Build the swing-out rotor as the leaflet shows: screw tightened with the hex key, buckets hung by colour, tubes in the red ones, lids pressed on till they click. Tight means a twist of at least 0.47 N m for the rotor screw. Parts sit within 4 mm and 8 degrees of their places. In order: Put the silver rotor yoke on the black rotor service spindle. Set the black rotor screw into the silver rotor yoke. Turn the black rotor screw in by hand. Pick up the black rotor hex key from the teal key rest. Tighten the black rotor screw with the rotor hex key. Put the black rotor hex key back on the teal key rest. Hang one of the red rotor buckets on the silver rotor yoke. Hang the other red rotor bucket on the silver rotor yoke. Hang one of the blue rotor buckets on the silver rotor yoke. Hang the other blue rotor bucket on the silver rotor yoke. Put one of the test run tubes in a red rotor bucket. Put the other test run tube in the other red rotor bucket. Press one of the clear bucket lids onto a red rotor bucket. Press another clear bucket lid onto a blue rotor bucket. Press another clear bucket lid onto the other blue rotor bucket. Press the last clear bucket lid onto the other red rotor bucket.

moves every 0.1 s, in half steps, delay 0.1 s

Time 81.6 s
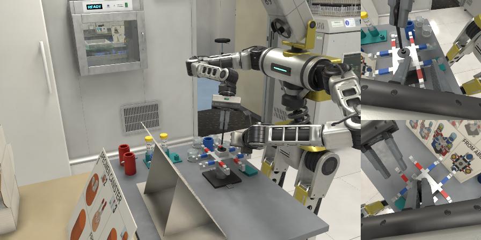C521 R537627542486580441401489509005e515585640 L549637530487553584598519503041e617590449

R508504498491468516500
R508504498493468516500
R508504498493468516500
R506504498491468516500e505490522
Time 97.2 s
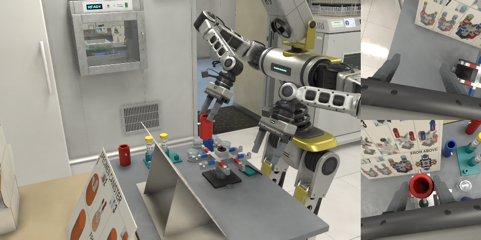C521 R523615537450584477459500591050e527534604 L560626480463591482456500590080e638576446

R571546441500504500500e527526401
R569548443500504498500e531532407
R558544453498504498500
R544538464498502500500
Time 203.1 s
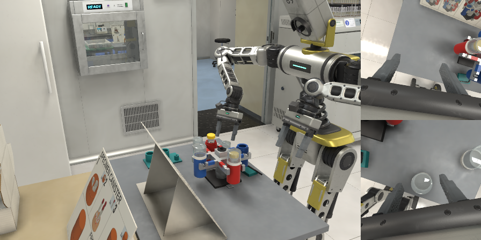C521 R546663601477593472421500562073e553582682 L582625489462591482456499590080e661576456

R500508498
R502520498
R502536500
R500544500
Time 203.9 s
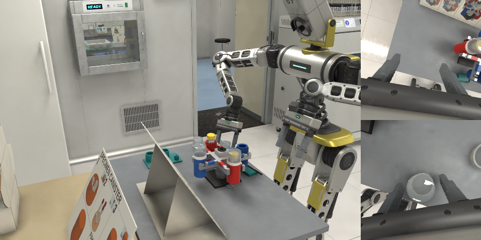C521 R546676601478593472421500562073e551588678 L582626489462591482456499590080e661576456

R500506500
R502502500500500498500
hold
R500500500500500500460
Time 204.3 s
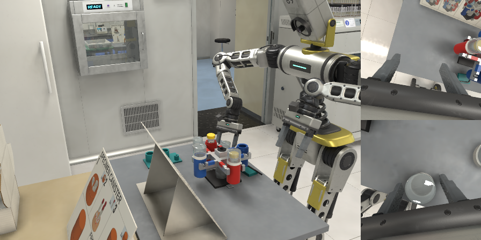C521 R546677601478593472421500562073e551588678 L582626489462591482456499590080e661576456

R500500500500500500460
R500500500500500500460
R498500500500500500490
R500500500500500500490
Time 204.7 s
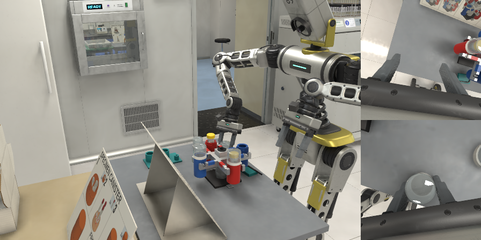C521 R546677601478593472421500562050e551588678 L582626489462591482456499590080e661576456

R500500500500500500490
hold
hold
hold
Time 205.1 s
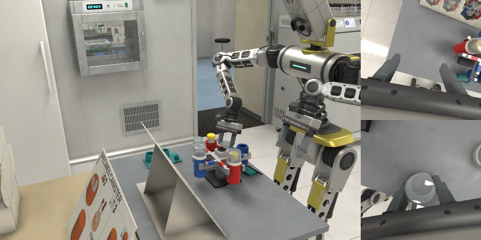C521 R546677601478593472421500562050e551588678 L582626489462591482456499590080e661576456

hold
hold
hold
hold
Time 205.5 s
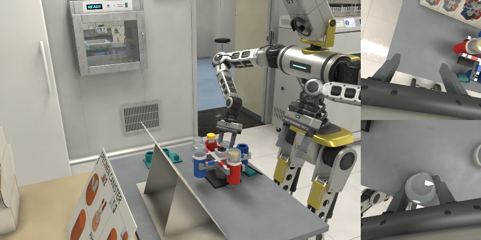C521 R546677601478593472421500562050e551588678 L582626489462591482456499590080e661576456

hold
R500492498
R502480496
R503462488e494480498
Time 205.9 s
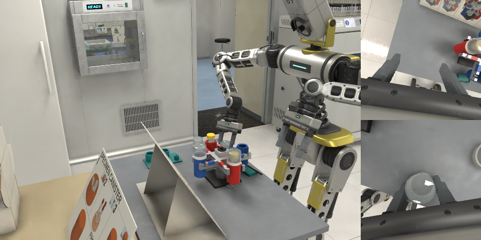C521 R546675600478593472421500562050e551588678 L582626489462591482456499590080e661576456

R503444478
R508428464
R510418454
R513416449e470470458
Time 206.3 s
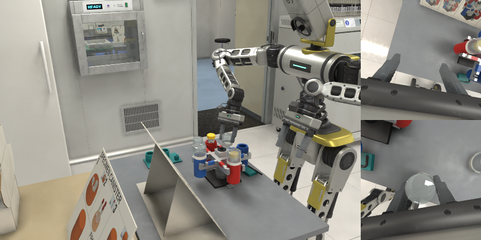C521 R548659593478593472421500562050e548582675 L582626489462591482456500590080e661576456

R513416445e466466448
R513424439e465470440
R515436433e464472426
R516458423e464478408
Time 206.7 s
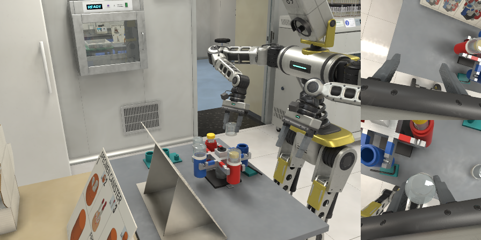C521 R551643579478593472421500562050e540575661 L582626489462591482456500590080e661577456

R518478413e469492394
R521490405e476500387
R521498405e485504391
R518506421e494506412
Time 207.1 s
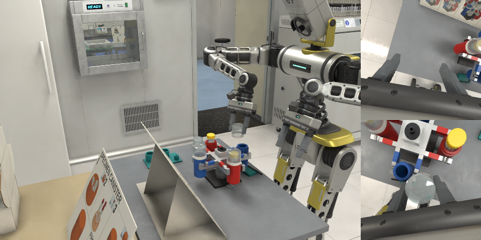C521 R555640559478594472422500562050e534574637 L582626489462591482456500590080e661576456

R513512441
R508512466
R503512486
R500508496
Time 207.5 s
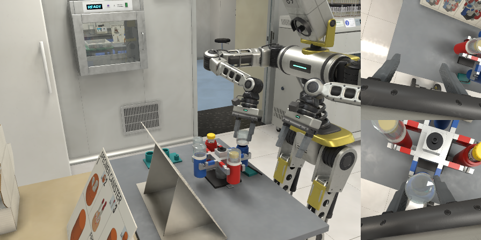C521 R556642550478593472422500562050e534577628 L582626489462591482456500590080e661577456

hold
hold
hold
R500500500
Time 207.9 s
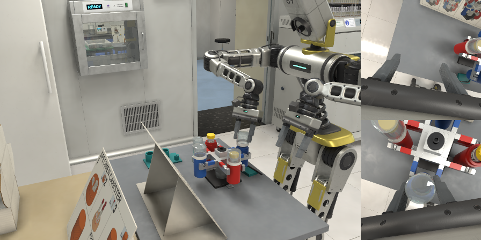C521 R556643550478593472421500562050e534577627 L582626489462591482456499590080e661577456

R500502498
R500508498500500502500
R500512498
R500514498
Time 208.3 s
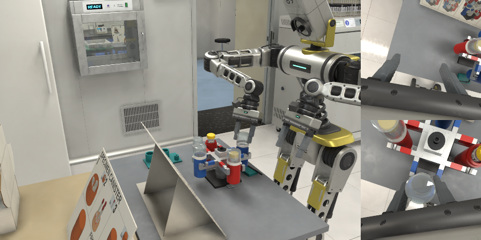C521 R556644550477593472421500562050e534578627 L582626489462591482456499590080e661577456

R500516500
R500518500
R498516500
R500518500
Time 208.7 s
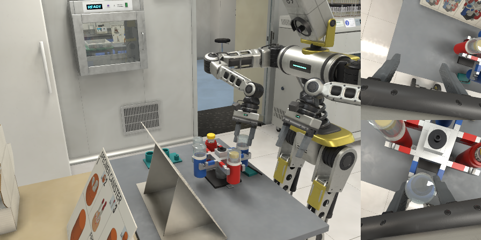C521 R556647550477593471421500562050e534579627 L582625490462591482456500590080e661576456

R500520500
hold
hold
hold
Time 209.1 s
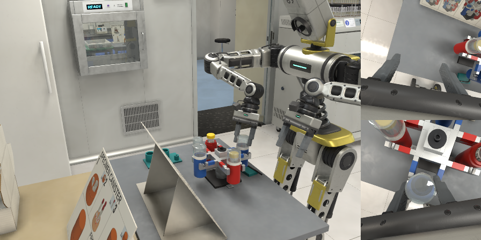C521 R557647550477593471421499562050e534580627 L583625490462591482456500590080e661576456

R498512500
R498506500502500498520
R500504500
R500500500
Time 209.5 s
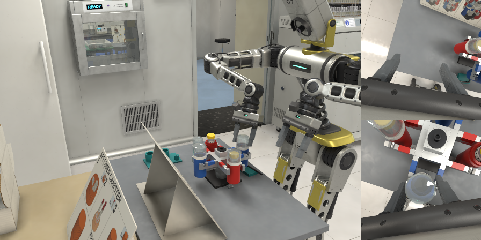C521 R556647550477593472422500562070e534580626 L582626489462591482456499590080e661577456

R500496500
R500496500
R500490500
R500480500
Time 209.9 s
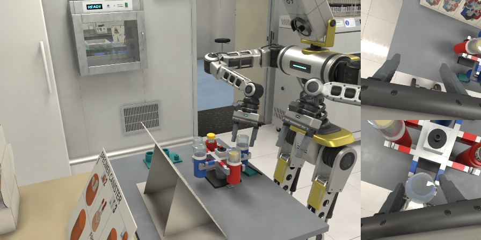C521 R556646550477593472421500562070e534579627 L582625489462591482456499590080e661577456

R498466502
R496454508500502500503
R485452523498504500500
R474456539498506500500e499468554
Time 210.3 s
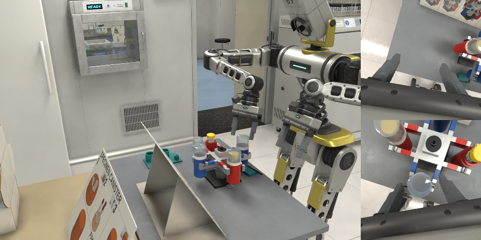C521 R555637552477593472422500563073e534574631 L582626489462591482456499590080e661576456

R459466560500512502500e502470572
R450474576500516502500
R446482583500516502500
R442488585500516502500
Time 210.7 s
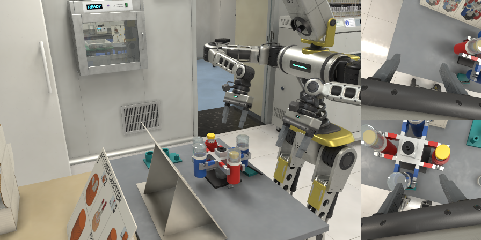C521 R545630568473593474429499571073e536570650 L582625489462591482456499590080e661576456

R442494585498516502500
R444498585498516502500
R444504585500516502500e546502588
R446512583500518502500e548504578
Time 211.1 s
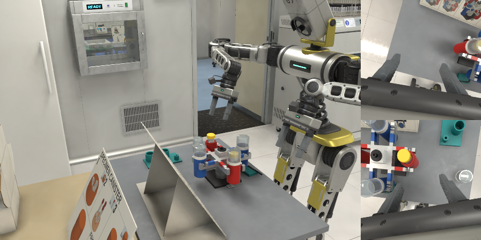C521 R532630587468592476439500579073e546571672 L582626489462591482456499590080e661576456

R450528574500518502500e543514564
R455546566500516502500e536520548
R459562560500516502500
R463574556498516502500
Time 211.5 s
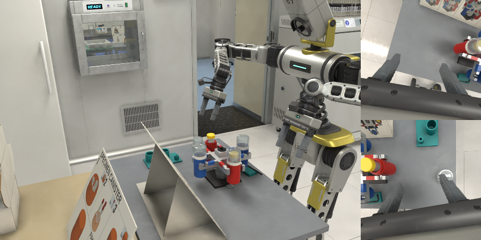C521 R522639603465591480449500586073e554575683 L582625489462591482456499590080e661576456

R465580552498516502500
R467580550500516502500
R472570543500514502500
R478560533498512500500
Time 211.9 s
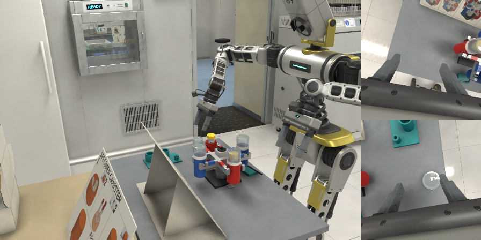C521 R515657613461591483460500592073e557580686 L582626489462591482456499590080e661576456

R487542519
R494524510500502502500
hold
R500502500
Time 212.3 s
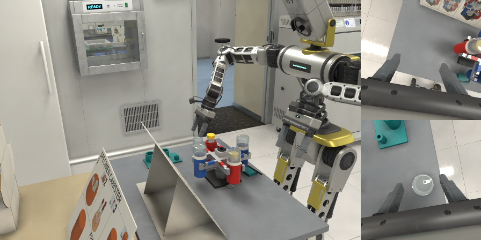C521 R513663617460590484463500593073e558581686 L582626489462591482456499590080e661576456

hold
R500500500
R500502500
R500508500
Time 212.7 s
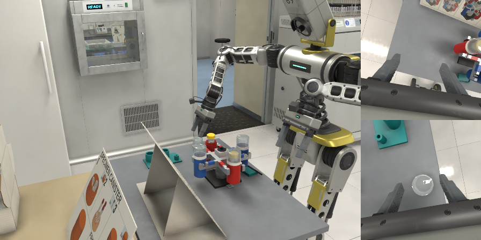C521 R513663616460590484463500593073e558582686 L582626489462591482456499590080e661576456

R502518500500502498500
R502534500e487504485
R500546500
R500544500
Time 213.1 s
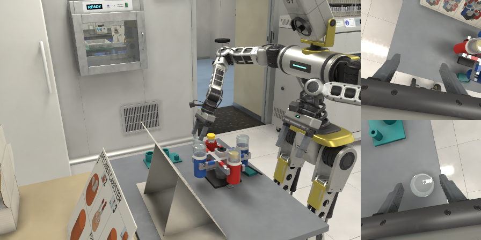C521 R513670616461591484463500593073e555583684 L582625489462591482456499590080e661576456

R502540500
R500526500
R500516500
hold
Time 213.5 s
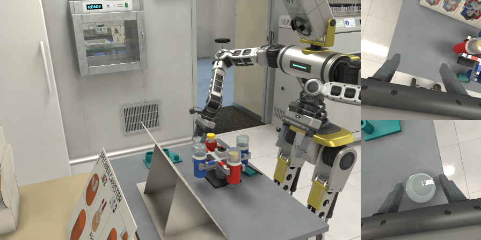C521 R514676616461591484463500593073e554586682 L582626489462591482456499590080e661576456

hold
R500500500500500500460
R500500500500500500460
R500500500500500500460
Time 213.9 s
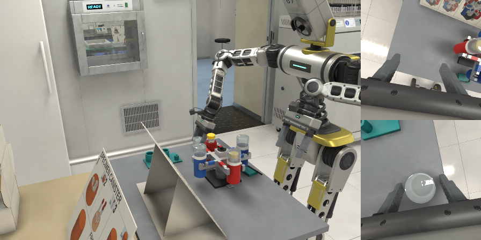C521 R514677616461591484463500593050e554586682 L582626489462591482456499590080e661576456

R500500500500500500460
R500500500500500500490
R500500500500500500490
R500500500500500500490
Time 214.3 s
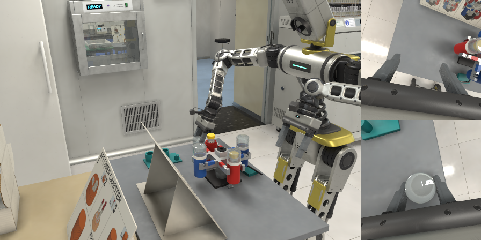C521 R514677616461591484463500593050e554586682 L582626489462591482456499590080e661576456

hold
hold
hold
hold
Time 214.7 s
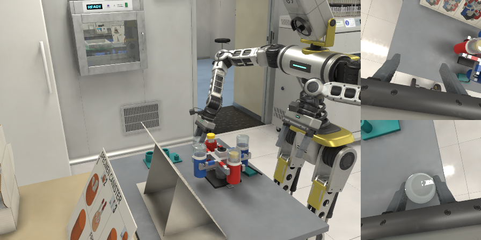C521 R514677616461591484463500593050e554586682 L582626489462591482456499590080e661576456

R500492500
R500480498
R502462490500498500500
R503446482502496500500
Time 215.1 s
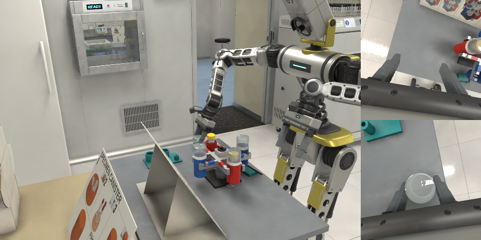C521 R514672616461591484463500593050e555584683 L582626489462591482456499590080e661576456

R505430470500494500500
R510420462500492500500
R512414457500490500500e490470494
R512412453500490498500
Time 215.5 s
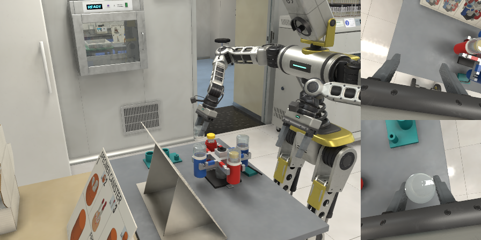C521 R516655608462591482457500590050e554579683 L582626489462591482456500590080e661577456

R510412452500490498500
R510416450500490500500
R513430443500490500500
R515446433500490500500
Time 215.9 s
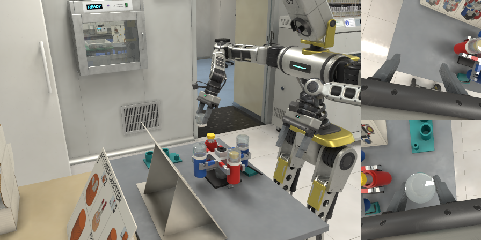C521 R518637596464591479450500587050e550574678 L582625489462591482456500590080e661577456

R518466421500490500500
R520482411500490500500e456484422
R521494407500490500500
R520500409500492500500
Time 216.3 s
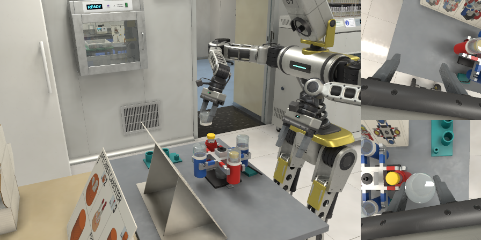C521 R522632577465591477444500583050e540571661 L582625489462591482456500590080e661577456

R520508423500492500500
R515512443
R508512468498496502500
R503510486
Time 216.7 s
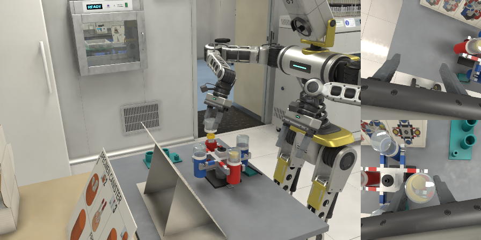C521 R525634564466591475440499580050e536572648 L582626489462591482456499590080e661577456

R500506496
hold
hold
hold
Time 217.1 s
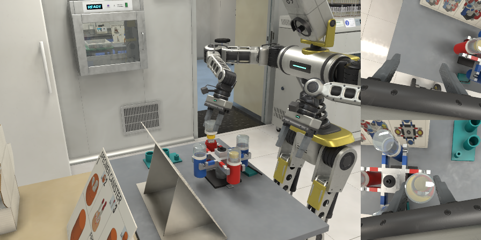C521 R525635563466591475440500580050e536573648 L582626489462591482456499590080e661577456

hold
R500504500
R500508500
R500516500
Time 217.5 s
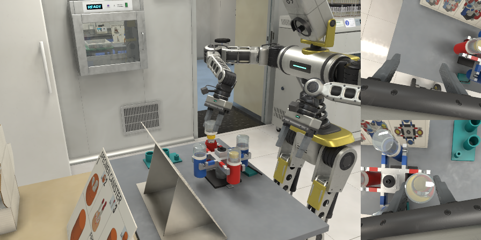C521 R525635564466591475440500580050e536573648 L582626489462591482456499590080e661577456

R500526500
R500534500e498510496
R500536500498500500500
R500530500
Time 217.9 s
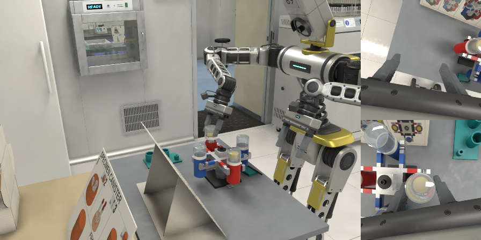C521 R525642563466591474440500580050e536576647 L582626489462591482456499590080e661577456

R500526500
R500522500
R500522502
R500518500
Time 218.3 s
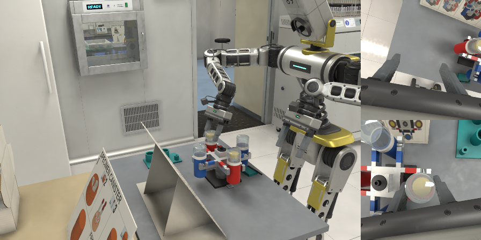C521 R525646563466590474440501580050e536579647 L582625489462591482456499590080e661577456

R500522500
R502522500
hold
hold
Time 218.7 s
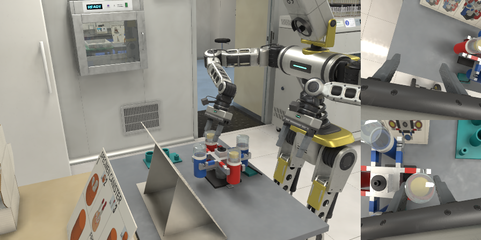C521 R525646563465590474440500580050e536579647 L583625490462591482456499590080e661577456

R502514502
R502506502502500496520
R502504500
R500502500
hold
